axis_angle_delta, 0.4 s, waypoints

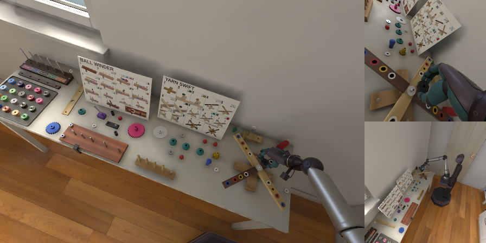R 590 61 152, 0 0 -100, 62 78 0, 30, tips 16 24 124, 24 69 125, 6 68 125, -10 43 56, -22 42 51. Base. Camera 120 439 1058, 50 9 -86, 33 -94 10

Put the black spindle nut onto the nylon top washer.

position: -0.8 0.0 -0.8; rotation: 0.56 0.83 -0.01 0.5; gripper: 1.5; thumb: 0.1 1.7 -0.4; index: -0.1 -0.8 -0.2; middle: 0.0 -0.8 -0.2; ring: 0.0 0.0 0.0; little: 0.0 0.0 0.0
base: 0.0 0.0 0.0
